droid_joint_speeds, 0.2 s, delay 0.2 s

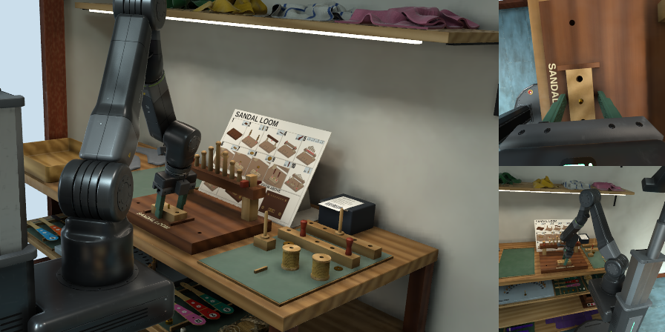R joints -37 41 101 24 31 -73, 421 253 49, 0 26 -97, 100 0 0, 60. Torso joints 480. Base. Camera -524 -1056 626, 66 70 -26, 73 -68 5

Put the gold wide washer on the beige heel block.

[0.18, -0.26, 0.04, -0.16, 0.27, 0.18, 0.66, 0.000, 0.000, 0.000, 0.00]
